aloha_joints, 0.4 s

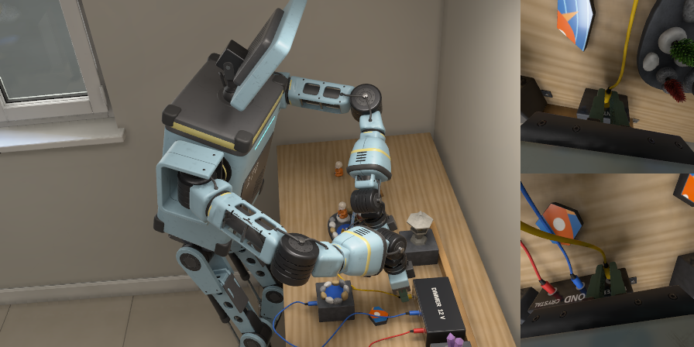R joints 96 28 -106 82 74 -58 42, 555 -147 35, 21 8 -97, -33 94 0, 11. L joints 105 5 -122 89 66 -65 115, 492 26 41, 36 13 -93, -33 94 0, 11. Torso joints 478. Base. Camera 702 -1364 1398, -32 73 -60, 94 33 -10
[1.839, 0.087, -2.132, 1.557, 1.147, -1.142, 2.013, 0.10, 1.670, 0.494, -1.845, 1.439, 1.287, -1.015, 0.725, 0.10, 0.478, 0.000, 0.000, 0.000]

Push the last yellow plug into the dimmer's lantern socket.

[1.835, 0.089, -2.134, 1.529, 1.141, -1.132, 1.992, 0.00, 1.661, 0.472, -1.835, 1.389, 1.283, -0.992, 0.703, 0.00, 0.479, 0.000, 0.000, 0.001]
